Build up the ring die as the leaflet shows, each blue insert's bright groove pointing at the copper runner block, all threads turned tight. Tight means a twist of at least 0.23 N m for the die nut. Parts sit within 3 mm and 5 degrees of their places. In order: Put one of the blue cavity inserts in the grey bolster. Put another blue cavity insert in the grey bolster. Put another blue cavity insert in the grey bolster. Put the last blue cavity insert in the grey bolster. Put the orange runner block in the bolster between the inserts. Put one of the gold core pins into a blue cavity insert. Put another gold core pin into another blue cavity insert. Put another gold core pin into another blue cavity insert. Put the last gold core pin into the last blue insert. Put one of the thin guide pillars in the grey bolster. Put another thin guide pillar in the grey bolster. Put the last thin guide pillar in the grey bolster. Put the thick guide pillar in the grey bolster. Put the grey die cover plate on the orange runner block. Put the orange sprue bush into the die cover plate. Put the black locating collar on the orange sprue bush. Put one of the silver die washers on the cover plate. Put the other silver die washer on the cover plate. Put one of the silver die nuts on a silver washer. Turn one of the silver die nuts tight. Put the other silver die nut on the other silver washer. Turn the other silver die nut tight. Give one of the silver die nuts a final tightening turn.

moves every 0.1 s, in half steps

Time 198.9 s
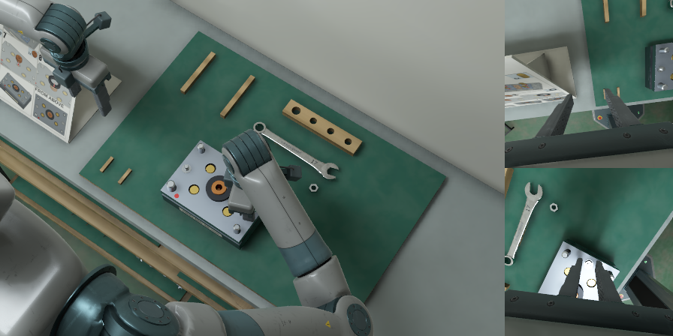C566 R492897404500600500475500403028e530853332 L410875455499600500582501443068e331793481

hold
R502500499500478500500e514484504
R502500499500432500500
R502498499500388500500
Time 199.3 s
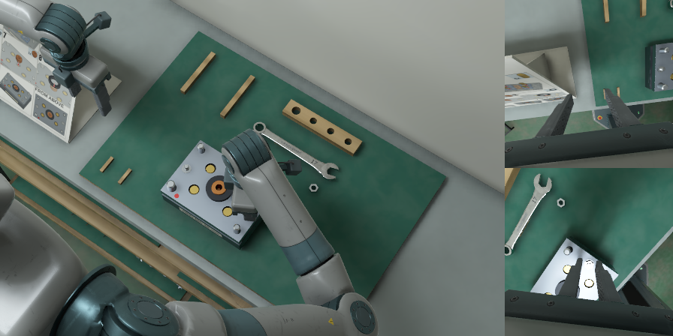C566 R492897404501600500496500400028e531851332 L410875455499600500582501443068e331793481

R500498497501364502500
R499498498501354502500
R499498498501352502500
R499498498500352500500
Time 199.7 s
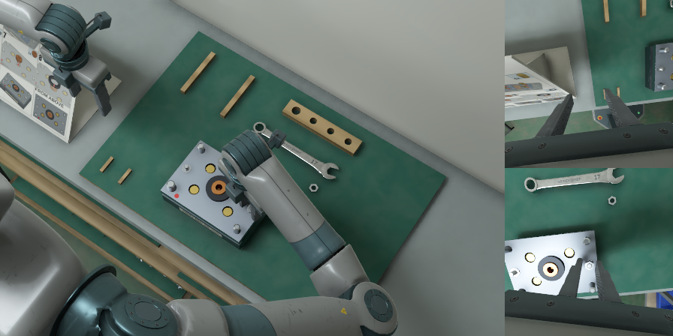C566 R492897404500600501564500424028e538843334 L410875455499600500582501443068e332793481

R499498498500352500500e534444519
R499498498498352501500
R499498498498350501500
R497498497498350501500
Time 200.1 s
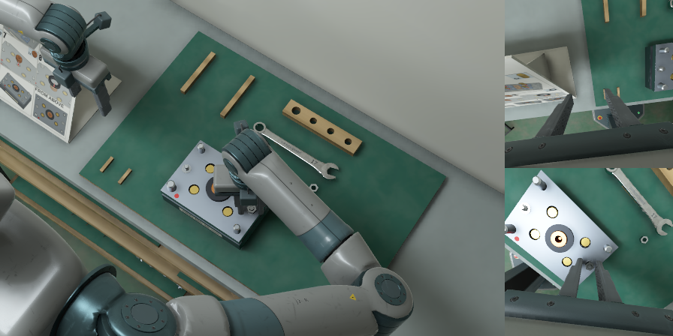C566 R492897404500600500600500500028e543834337 L410875455499600500582501443068e332793481

R499498496500352500500
R499498496500352500500
R500498497501352502500
R499498498501350502500
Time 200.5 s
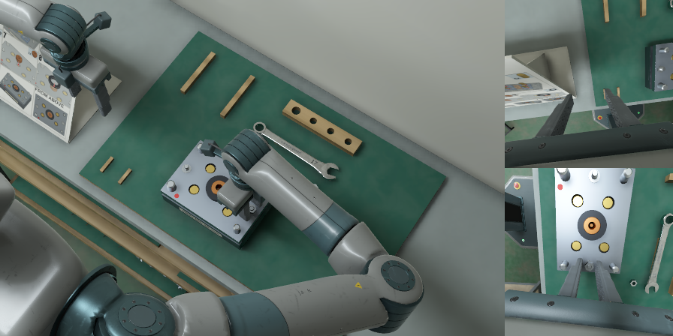C566 R492897404500600500556500583028e547826339 L410875455499600500582501443068e331793481

R499498498500350500500e516450523
R499496496500350500500
R500496497500352500500
R500498497498352501500
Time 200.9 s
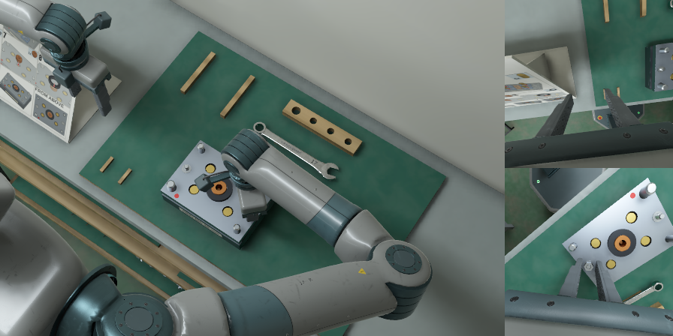C566 R492897404500600500482500598028e549818343 L410875455499600500582501443068e331793481

R500498497500352500500
R500498497500352500500
R500498497501352502500
R500498497500350503500
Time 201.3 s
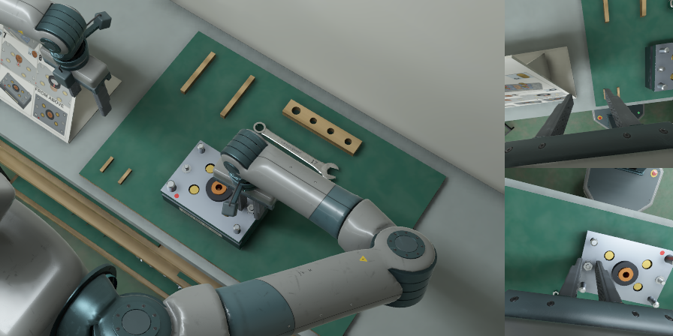C566 R492897404500600500409500540028e551812346 L410875455499600500582501443068e331793481

R500498497498350501500
R500498497500372500500
R502498499500420500500
R500498497500462500500
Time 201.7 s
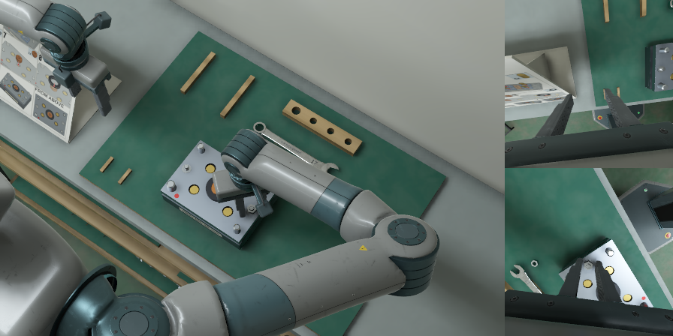C566 R492897404501600500403500476028e552806349 L410875455499600500582501443068e331793481

hold
R499498498
hold
R499498498500502500480
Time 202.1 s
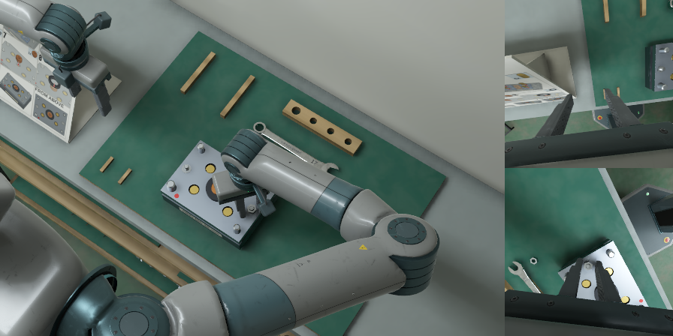C566 R492897404501600499404500473028e551805349 L410875455499600500582501443068e331793481

hold
hold
hold
R497498497501504502500
R496498498501542502500
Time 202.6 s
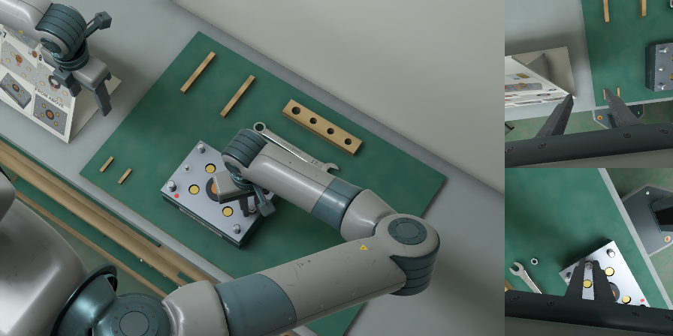C566 R492897404501600500403501475016e552805349 L411875455499600500582501443068e331793481

R496498498500590500500
R496498498500628500500e497530487
R496498498500644500500
R496498498500648500500
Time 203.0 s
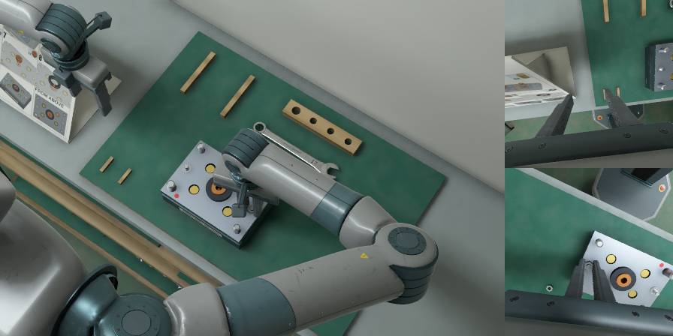C566 R492897404500600499410501544016e551810347 L411875455499600500582501443068e331793481

R496498498500650500500
R496498498500650500500
R496498498502652499500
R496498498502650499500
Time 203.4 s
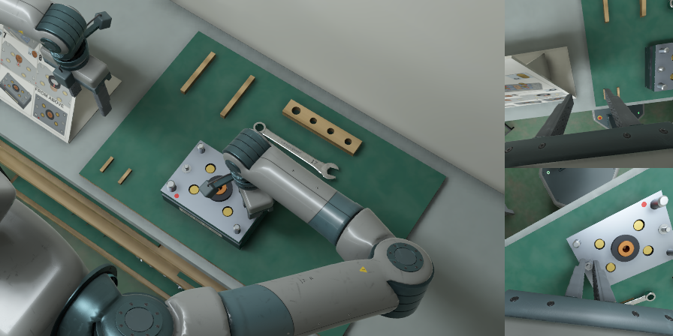C566 R492897404500600500476500597016e550817343 L411875455499600500582501443068e331793481

R496498498500650500500
R496498498500650500500
R496498498500652500500
R496498498500650500500e484540487
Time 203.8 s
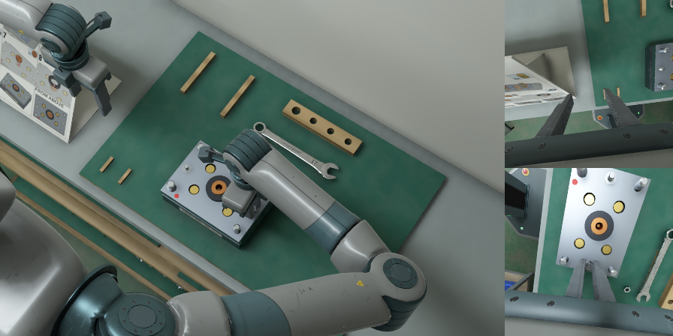C566 R492897404500600500559500581016e548825340 L411875455499600500582501443068e331793481

R496498498500650500500
R496498498500650500500
R497498497500652500500
R497498497500652500500
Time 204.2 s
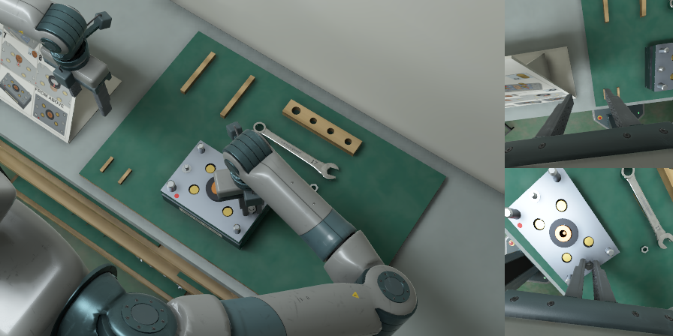C566 R492898404500600500600500507016e545832337 L411875455499600500582501443068e331793481

R497498497500650500500
R497498497500650500500
R497498497500650500500
R497498497500650500500e466552489
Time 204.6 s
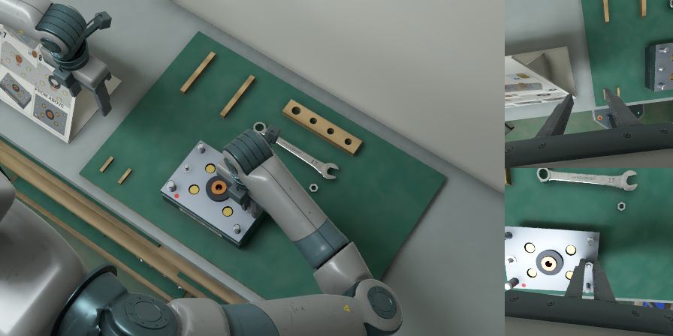C566 R492898404500600500570500428016e540841334 L411875455499600500582501443068e331793481

R497498497500650500500
R497498497500650500500
R497498497500646500500
R497498497500608500500
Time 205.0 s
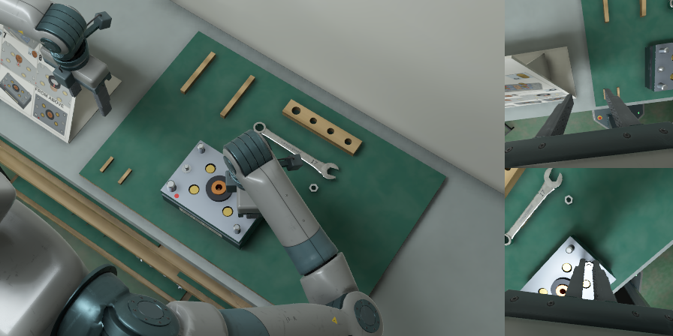C566 R492898404500600500492500400016e533850332 L411875455499600500582501443068e331793481

R497498497500562500500
hold
hold
hold
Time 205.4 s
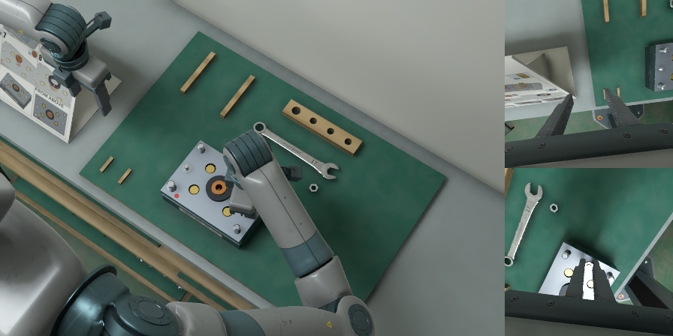C566 R492898404500600500475500403016e530853331 L411875455499600500582501443068e331793481

hold
R496498498500500500512
hold
hold
hold
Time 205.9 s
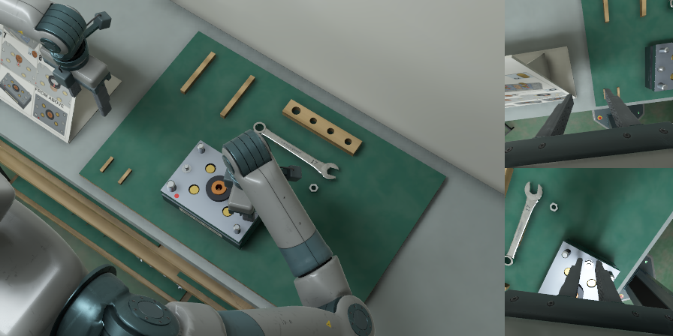C566 R492898404500600500475500403028e530853332 L410875455499600500582501443068e331793481

R500498497500478500500
R502498499500432500500e528466508
R502498499500390500500
R502498499500364500500
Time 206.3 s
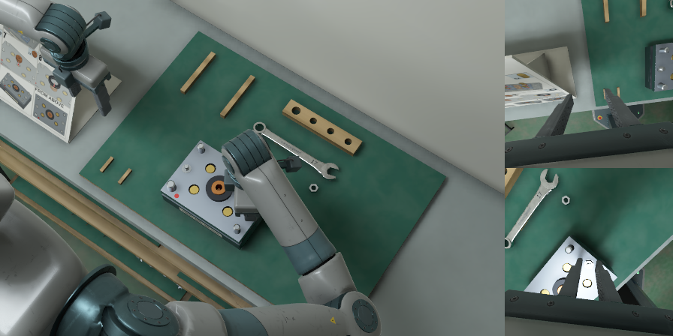C566 R492898404501600500506500400028e533849332 L410875455499600500582501443068e331793481

R499500498500354500500
R499498498500352500500
R499498498500352503500
R499498498500352503500
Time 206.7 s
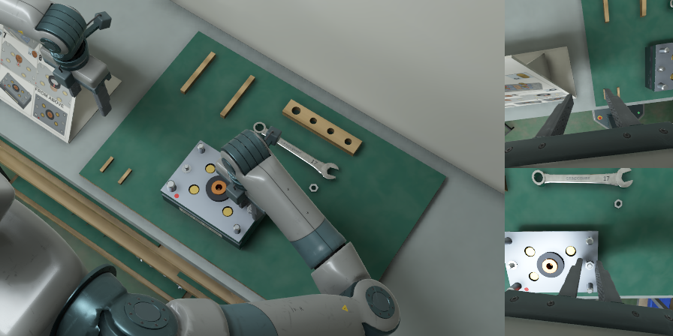C566 R492898404501600501579500439028e540840335 L410875455499600500582501443068e332793481

R500498497498352501500e532444517
R497498497500350500500
R497498497500350500500
R497498497500350500500
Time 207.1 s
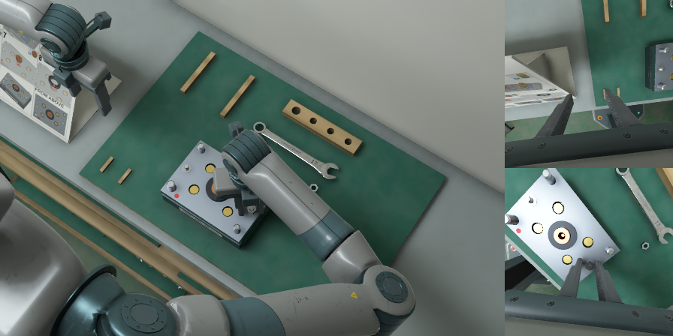C566 R492898404500600500599500511028e545832338 L411875455499600500582501443068e332793481

R500498497500352500500
R500498497498352501500
R500498497498352501500
R499498498500352503500
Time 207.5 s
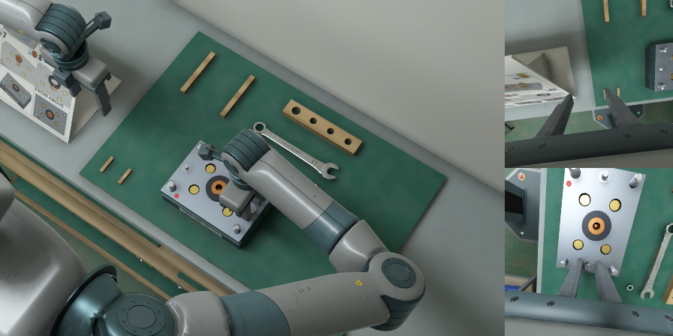C566 R492898404500600500556500583028e548824341 L410875455499600500582501443068e332793481

R499496498501350502500
R500496497501350502500e514452520
R499498496501350502500
R499498496500352500500
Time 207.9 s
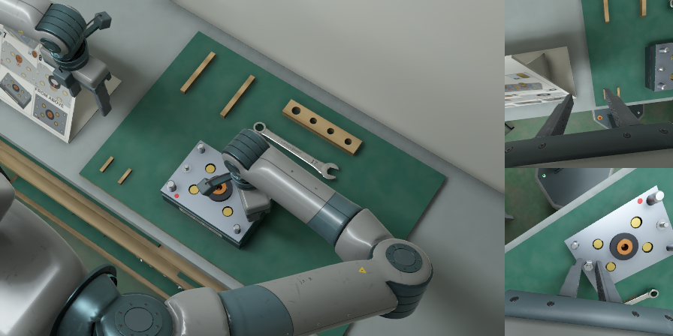C566 R492898404500600500461500592028e550817344 L410875455499600500582501443068e331793481

R500498497500352500500
R500498497500352500500
R500498497500352500500
R500498497500352500500
